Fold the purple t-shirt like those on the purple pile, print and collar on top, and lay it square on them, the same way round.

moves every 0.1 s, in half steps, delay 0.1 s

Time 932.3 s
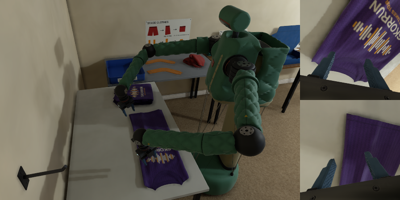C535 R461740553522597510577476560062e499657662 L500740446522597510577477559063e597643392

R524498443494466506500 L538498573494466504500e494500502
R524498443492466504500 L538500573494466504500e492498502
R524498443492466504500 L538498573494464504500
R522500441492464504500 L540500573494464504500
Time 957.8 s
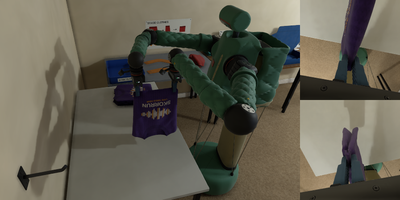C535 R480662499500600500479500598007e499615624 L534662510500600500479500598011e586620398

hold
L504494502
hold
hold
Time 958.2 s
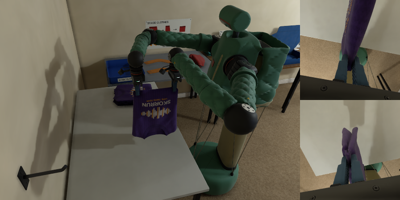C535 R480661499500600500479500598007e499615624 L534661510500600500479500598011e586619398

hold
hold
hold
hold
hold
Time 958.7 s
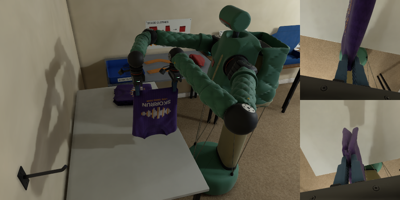C535 R480661499500600500479500598007e499615624 L534661510500600500479500598011e586619398

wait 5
R500496508500502500500 L500496506
R496496516500504500500 L496496510500504502500
R489496526500506500500 L492496516500506502500
R485496532500508500500 L487496520500508500500
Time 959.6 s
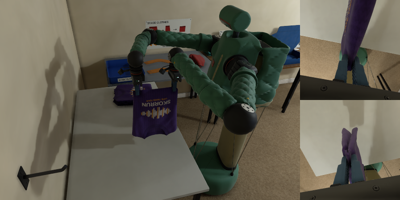C535 R479661500500600500480500598007e499615625 L533661511500600500480500598011e585619398

R483496539500510500500 L485496522500510500500
R481496545500510500500 L481496523500512500500
R476496553500512500500 L479496527500512500500
R472496555500514500500 L477496529500514500500
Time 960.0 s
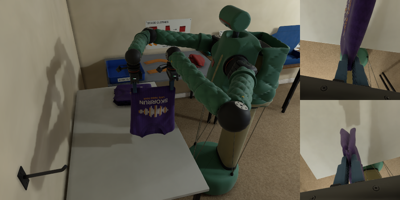C535 R475661507500600500487500599007e498615632 L530661515500600500487500599011e579618401

R468496563500516500500 L473496531500516500500e461494521
R468496569500518500500 L469496535500518502500
R466494575500520500500 L465496539500520502500
R464496579500522500500 L463496541500522500500
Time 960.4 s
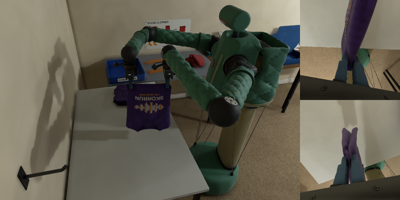C535 R468661520500600500498500600007e498615643 L524661521500600500497500600011e571616406

R461496581500522500500 L461496543500522500500
R461496585502522500500 L457496543500522502500
R461494589502524500500e506502556 L455496545500524502500
R461494593500524500500e508502560 L453494547500526500500
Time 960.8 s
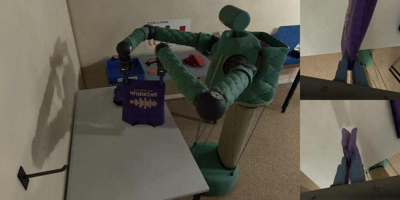C535 R461661534500600500511500599007e499616657 L516661528500600500511500599011e560615413

R461494597500526500500 L448494550500526500500
R461496599500526500500 L446496552500526502500e442498550
R459496601500528500500 L442496554500526502500
R459496601500528500500 L440494554500526502500
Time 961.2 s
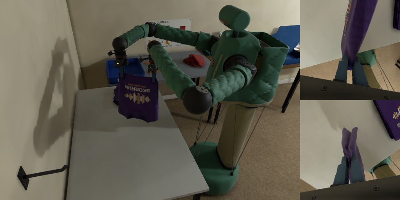C535 R451661556500600500531500595007e501615672 L503661539500600500531500595011e548614422

R459494603500528500500 L438496554500528500500
R461494605500528502500 L436496556500530500500
R461496603502528502500 L434496558500530500500
R463496603502528500500 L434496560500528502500e444504568
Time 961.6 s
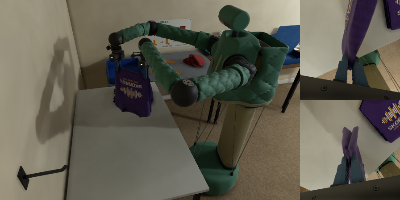C535 R442660577500600500549500587007e505616687 L490661550500600500549500587010e537614434

R463494603500528500500 L432496558500528502500e446502572
R465494605500530500500e519506545 L430494560500530502500e446508574
R467494601500530500500e517506539 L430494562502528502500e448510576
R467494599500528500500e515510534 L430494562502528502500
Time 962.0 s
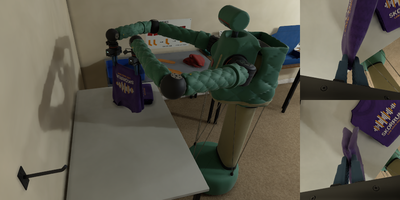C535 R433660598500600500565500576007e510617699 L475660562500600500565500576010e527614447

R467496597500528500500e513508528 L430496560500528502500
R469496593500528500500 L430496560500528502492
R471494589502528502500 L430496560500528500500
R473496585502526502500 L432496556500526500500
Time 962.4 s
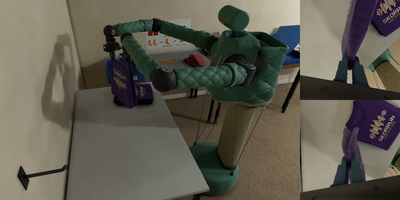C535 R426660619500600500579500561007e515616709 L460660575500600500579500561009e517614463

R473496581500526500500 L432496556500526502500e461510591
R476496579500526500500 L432496556500526502500e465510591
R478494575500524500500 L436494554502526502500e467510593
R478494571500524500500 L438496552502524502500e471514591
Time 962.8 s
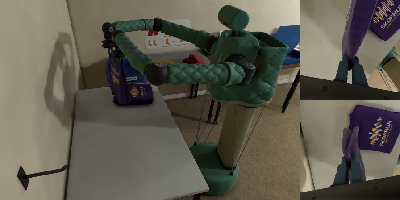C535 R420660637500600500589500545007e519617716 L445660588501600500589500546009e510615479

R480494565502522500500 L440496550500522502500e475512593
R482494561502522502500 L444496548500522502500
R484496556500520502500 L449496544500520502500
R484496554500518500500 L451494543500518502500
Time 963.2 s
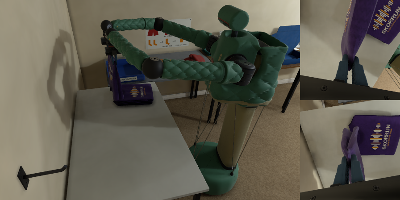C535 R415660651500600500595500530007e522617720 L432660599500600500595500531009e506615495

R485494548500516500500 L455494541500518502500
R487496544502516500500 L459496537502516502500
R489496538502516500500 L463496533502514502500
R491494532500514500500 L469496529500512502500
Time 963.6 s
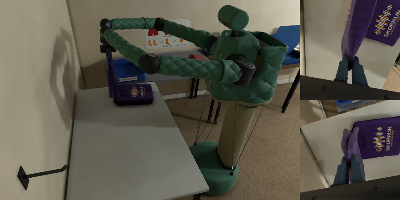C535 R411660662500600500598500519007e524618723 L421660608500600500598500519009e504616510

R493494528500512500500 L473496525500512500500
R497494524500508500500 L479496521500510500500
R498496516500506500500 L486496514500508502500e498504568
R498494510500506502500 L492496510500506502500
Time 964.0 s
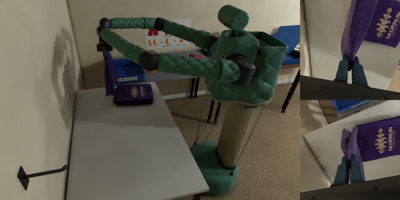C535 R409660669500600500599500511007e524618723 L415660614500600500599500511009e503617521

L496494502
R502494500
hold
hold
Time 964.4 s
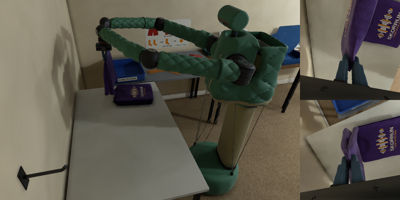C535 R408660671499600500600501508007e525618724 L413659616500600500600500509009e503615524

L504496498500502500500
R504496498
R506496496
R506496492 L504496498
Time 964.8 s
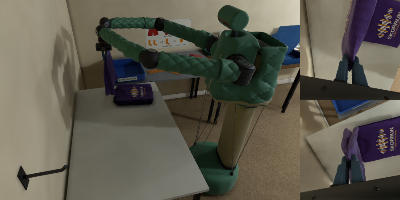C535 R408660671499600500600501508007e525618724 L413660616500600500600500509009e503616524

hold
hold
hold
hold
